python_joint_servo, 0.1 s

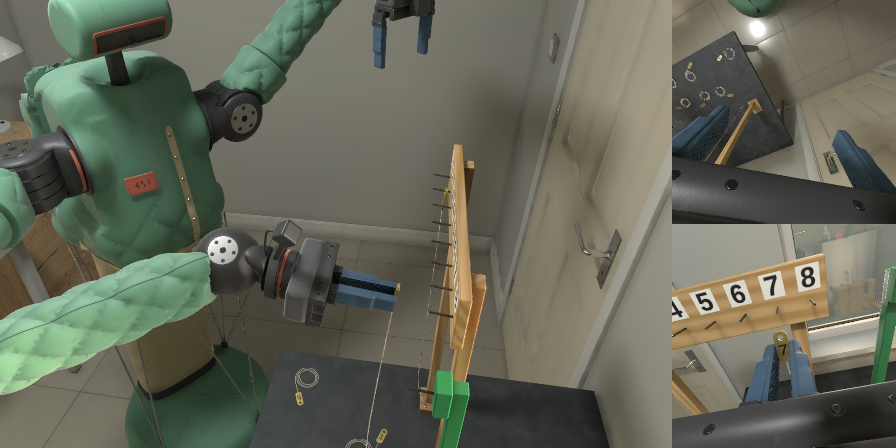R joints 90 43 -78 114 -147 38 61, 853 -4 560, 78 62 -14, 62 -78 1, 13. L joints 0 128 30 115 136 -96 38, 519 378 704, 0 0 -100, 0 100 0, 110. Torso joints 700. Camera 1158 -360 1013, -60 54 -59, 67 74 -1
right.servo_j([1.575, 0.753, -1.369, 1.990, -2.568, 0.655, 1.059])
right.gripper.move(0.013)
left.servo_j([0.004, 2.232, 0.522, 2.000, 2.382, -1.672, 0.658])
left.gripper.move(0.110)
torso.move(0.700)

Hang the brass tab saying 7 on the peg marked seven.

right.servo_j([1.592, 0.731, -1.364, 1.964, -2.544, 0.663, 1.046])
right.gripper.move(0.000)
left.servo_j([0.004, 2.233, 0.525, 1.998, 2.384, -1.674, 0.658])
torso.move(0.699)
